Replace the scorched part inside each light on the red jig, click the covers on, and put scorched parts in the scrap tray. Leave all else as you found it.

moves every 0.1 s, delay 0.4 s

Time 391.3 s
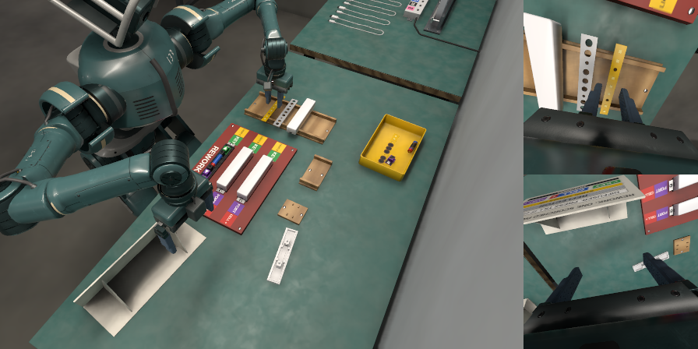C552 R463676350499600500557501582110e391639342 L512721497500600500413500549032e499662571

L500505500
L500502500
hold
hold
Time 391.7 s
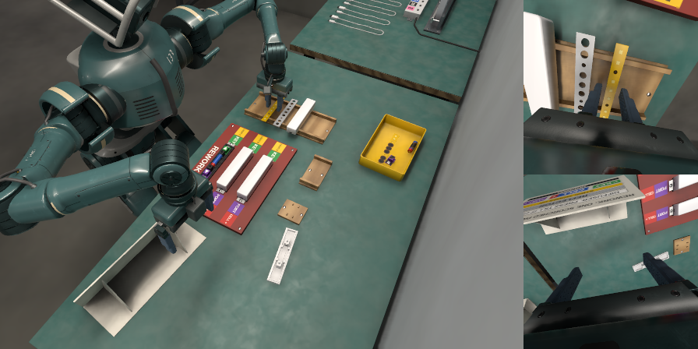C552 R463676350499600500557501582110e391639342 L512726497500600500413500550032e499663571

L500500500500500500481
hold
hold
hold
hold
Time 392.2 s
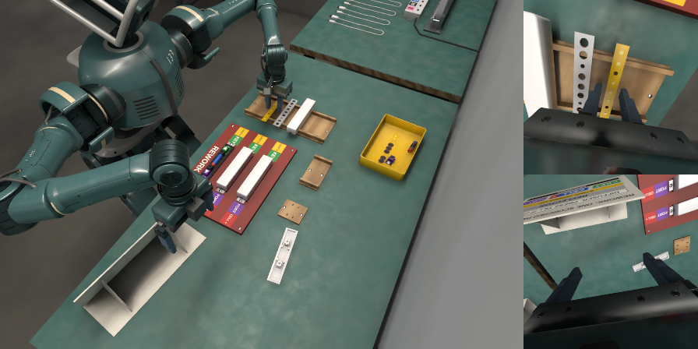C552 R463676350499600500557501582110e391639342 L512727497500600500413500550032e499663571

hold
L500496500500500500495
L500488499
L499480495
L497473487
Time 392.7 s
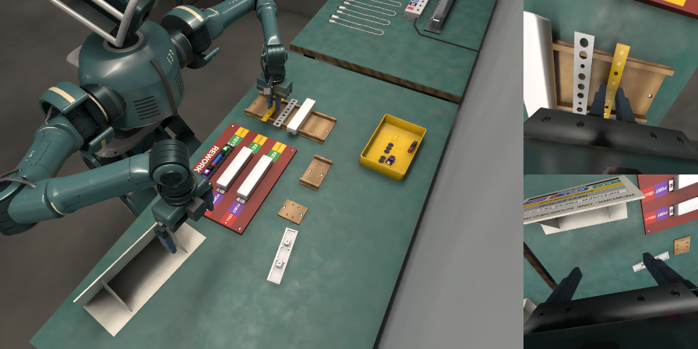C552 R463676350499600500557501582110e391639342 L512727497500600500413500550017e499663571

L495473474
L491482460e535477463
L488491451
L483496449
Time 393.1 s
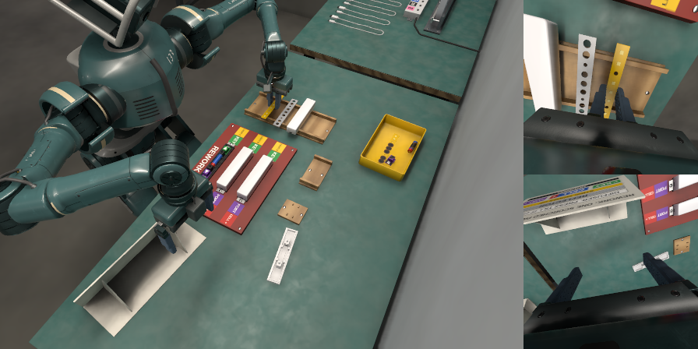C552 R463676350499600500557501582110e391639342 L512723497500600500413500550017e500662570

L476500451
L469501454e524484441
L464501458e517483439
L460500462499499500500e512488440
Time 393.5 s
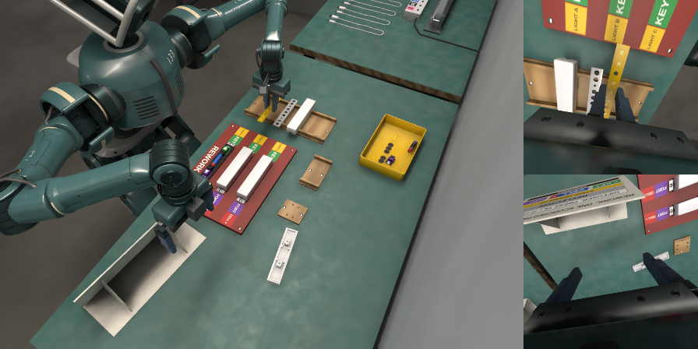C552 R463676350499600500557501582110e391639342 L508714480500600500413500550017e513653555

L457500464e507491438
L456501465e501491436
L457503467
L459507469
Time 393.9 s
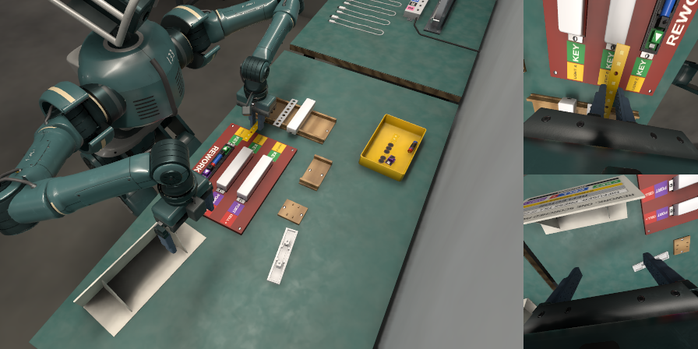C552 R463676350499600500557501582110e391639342 L495714460500600501413500550017e524646528

L465510473
L478513483
L490513492
L498508497
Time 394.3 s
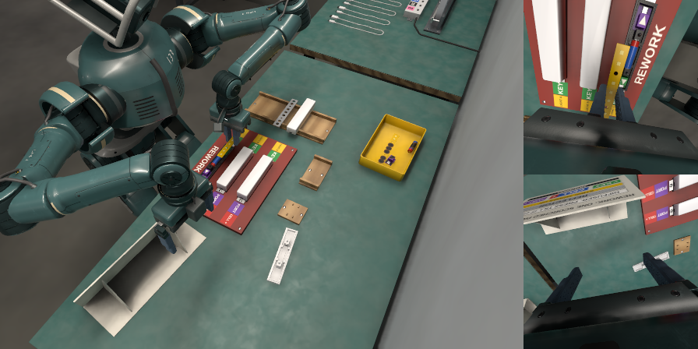C552 R463676350499600500557501582110e391639342 L477714445501600500413500549017e524642500

hold
hold
L500502501
L500505501500499500500
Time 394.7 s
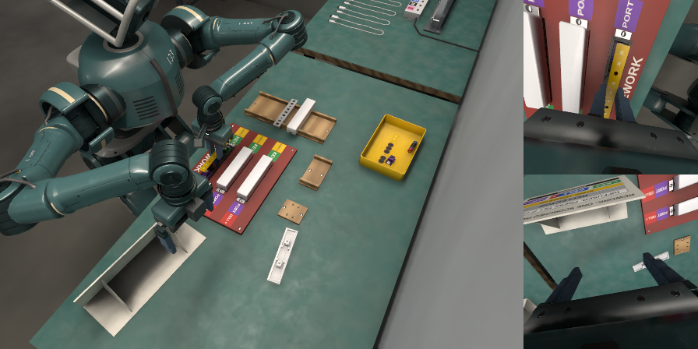C552 R463676350499600500557501582110e391639342 L466719438500600500413500549017e521644484

L500506500
L500506500
L500507500
L500507500
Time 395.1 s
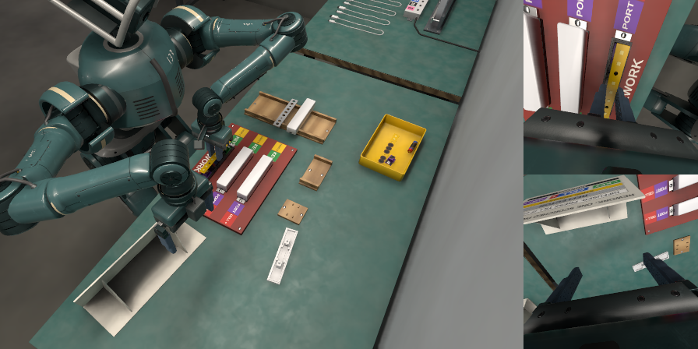C552 R463676350499600500557501582110e391639342 L466720437500600500413500549017e521645484

hold
hold
L500501500500500500523
hold
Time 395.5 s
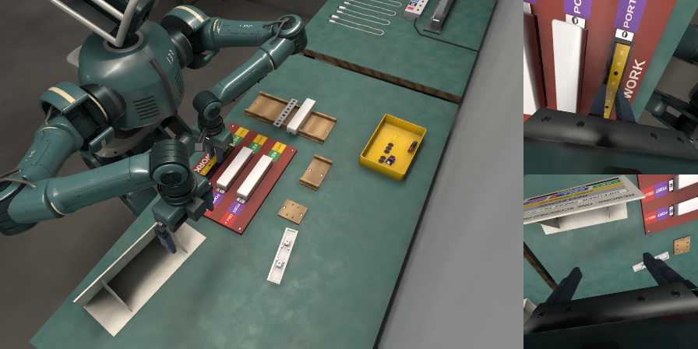C552 R463676350499600500557501582110e391639342 L466723437500600500413500549017e521647483

hold
L500500500
hold
hold
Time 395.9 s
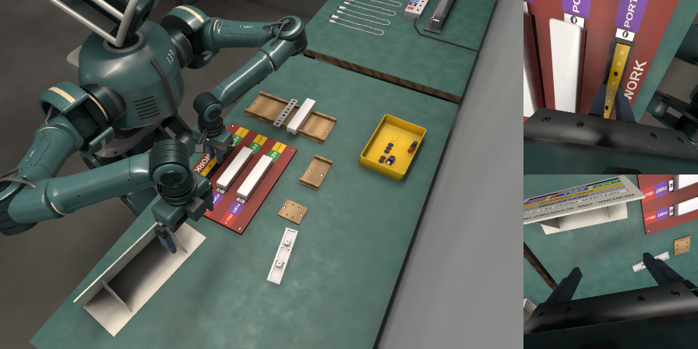C552 R463676350499600500557501582110e391639342 L466724437500600500413500549017e521647483

L500498500
L500491500
L502484502
L511480508e503485519
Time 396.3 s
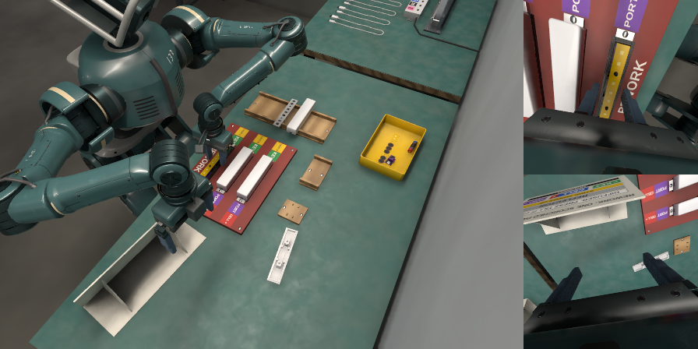C552 R463676350499600500557501582110e391639342 L466724437500600500413500549040e521647483

L522479515
L533485523
L541493529
L544497532
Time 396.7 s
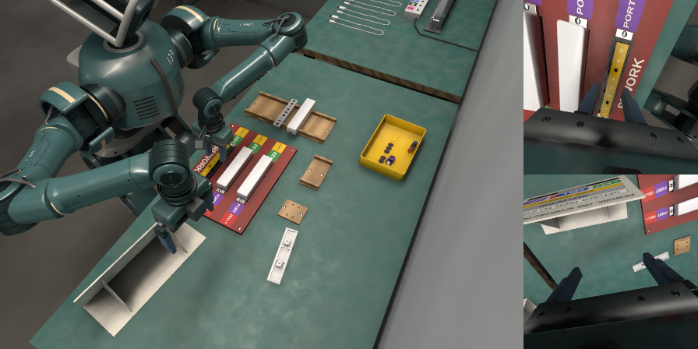C552 R463676350499600500557501582110e391639342 L466720437500600500413500548040e521645484

L544499532
L542500534
L541500537e489510560
L539500539e484511558
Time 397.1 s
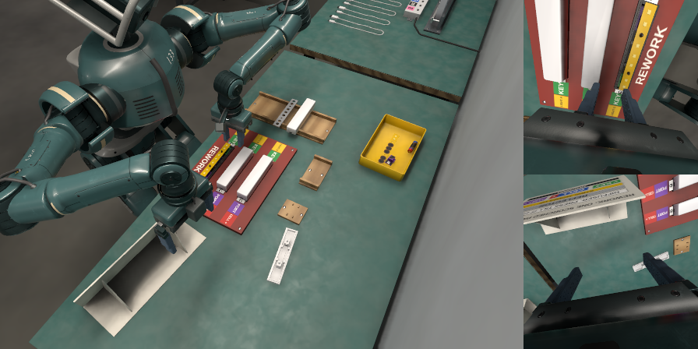C552 R463676350499600500557501582110e391639342 L480714447500600500413500548040e525643504

L537500540e480513554
L536501542e476514551
L534502543
L531507540
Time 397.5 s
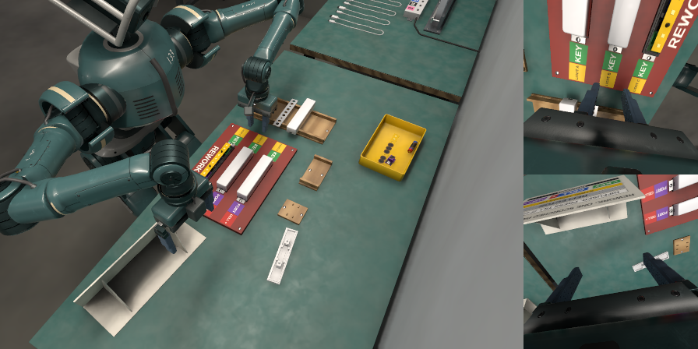C552 R463676350499600500557501582110e391639342 L498714462500600499413500549040e523647532

L528512536
L518516524501501500500
L508516511
L503510503
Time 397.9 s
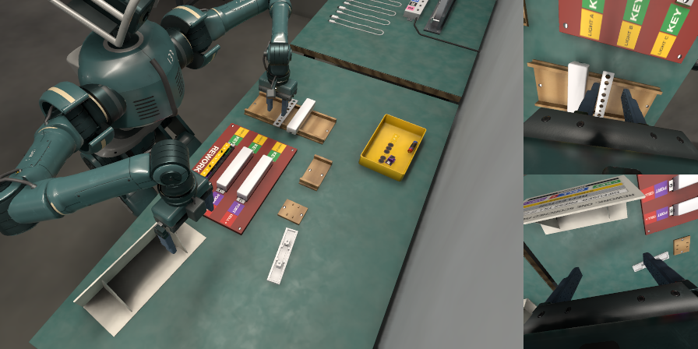C552 R463676350499600500557501582110e391639342 L514714480500600499413500549040e513654555

L501503501
hold
hold
hold
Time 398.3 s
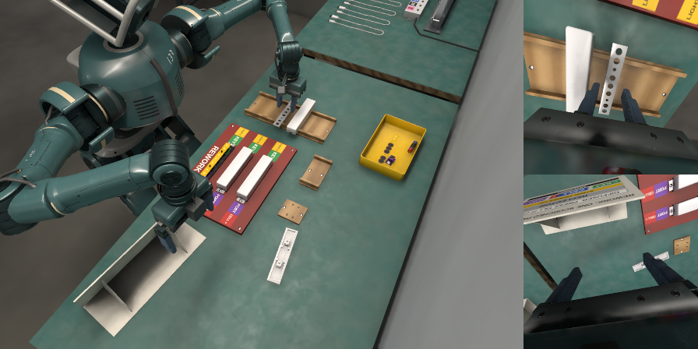C552 R463676350499600500557501582110e391639342 L522721491499600500413500549040e506659564

hold
L500500499
hold
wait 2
L499505500
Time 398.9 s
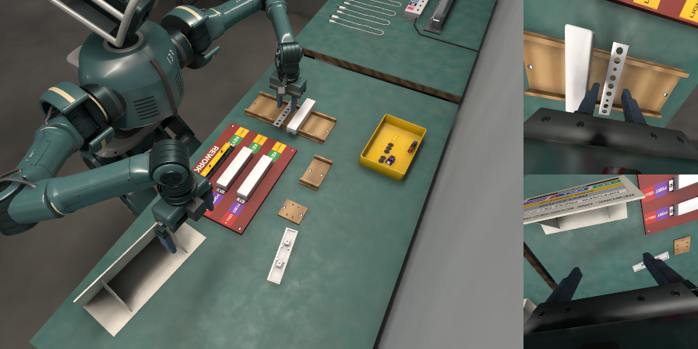C552 R463676350499600500557501582110e391639342 L522721491500600500413500549040e506659564

L499511499
L500513500
L500512500
L500507500
hold
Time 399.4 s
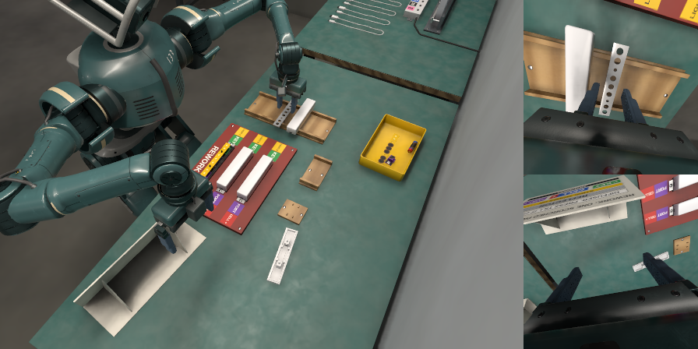C552 R463676350499600500557501582110e391639342 L522722491500600500413500549040e507659564

hold
hold
L500500500500500500478
hold
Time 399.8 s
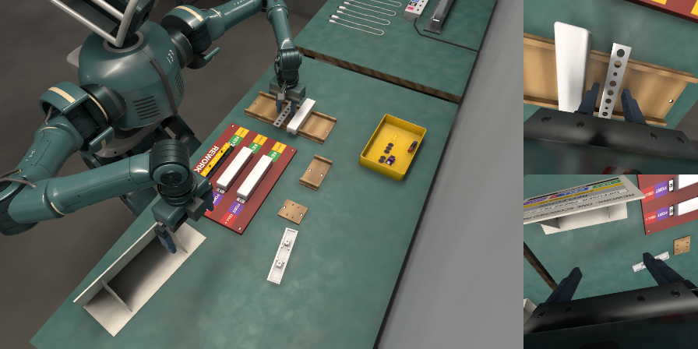C552 R463676350499600500557501582110e391639342 L522727491500600500413500549040e507660563

hold
hold
hold
hold
L500495500500500500494
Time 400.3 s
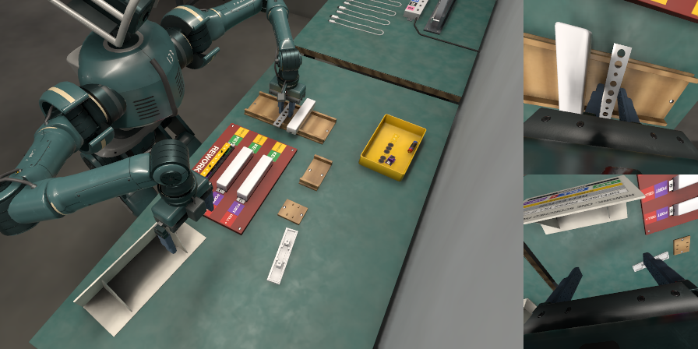C552 R463676350499600500557501582110e391639342 L522726491500600500413500549024e507660563

L500487500
L496479495
L489474486
L481475475e516486480
L473483465e523481468
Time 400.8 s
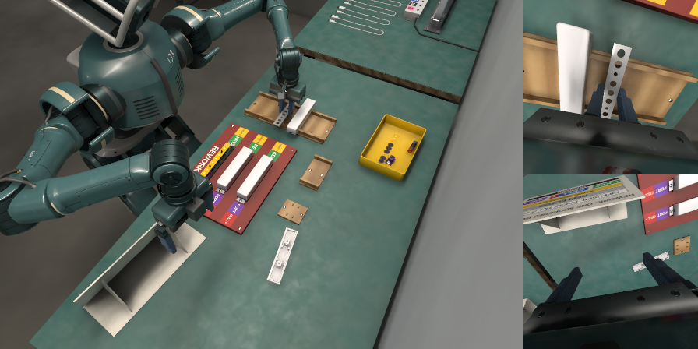C552 R463676350499600500557501582110e391639342 L522725491500600500413500549024e507660563

L468492459e526479459
L466498457
L465500458
L462500459
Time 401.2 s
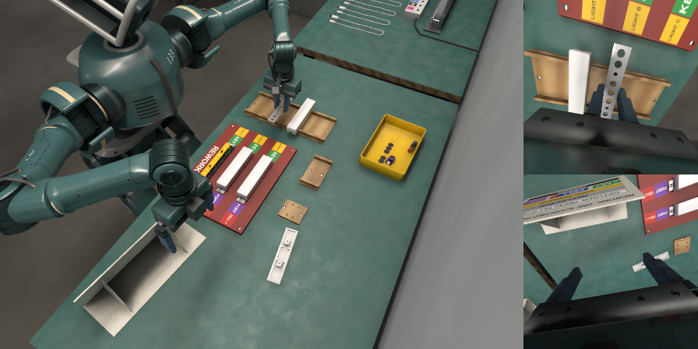C552 R463676350499600500557501582110e391639342 L516715483500600500413500549024e510656559

L461500461
L459500463e509487440
L457500465e504487439
L456500467e499492438
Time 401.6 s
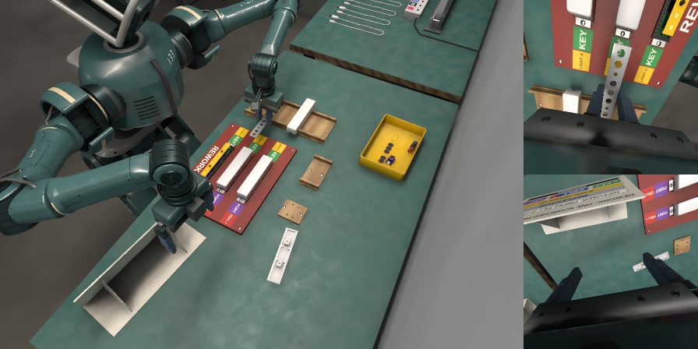C552 R463676350499600500557501582110e391639342 L501714465500600501413500549024e521648538

L457503469e494496439
L459508471e490498442
L467512477
L481514486
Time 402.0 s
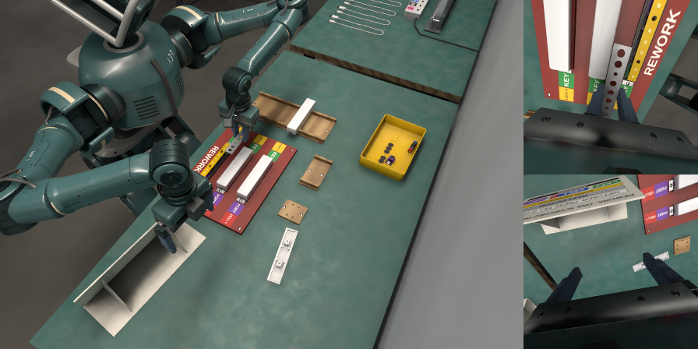C552 R463676350499600500557501582110e391639342 L483713449500600501413500549024e525643512

L492512494
hold
L500501500
hold
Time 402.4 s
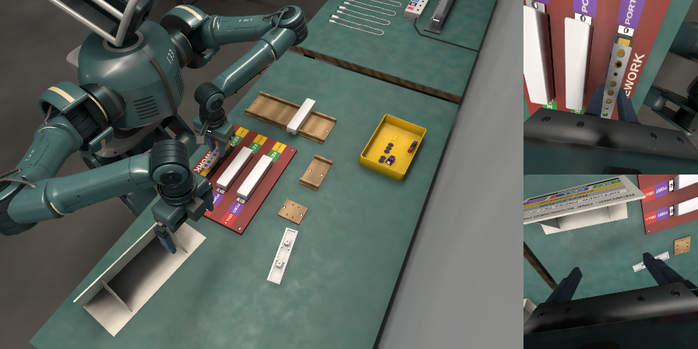C552 R463676350499600500557501582110e391639342 L467717438500600501413500549024e521642487

L500500500
L500501500
L500503500
L501505500
L501506500
L500505500
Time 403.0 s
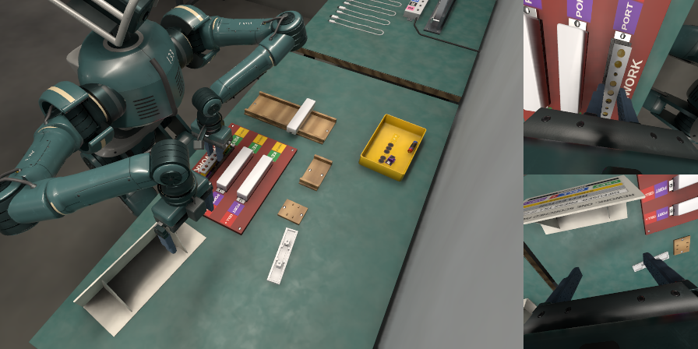C552 R463676350499600500557501582110e391639342 L466720437500600500413500549024e521644483

L499505500
L500504500
L500502500
hold
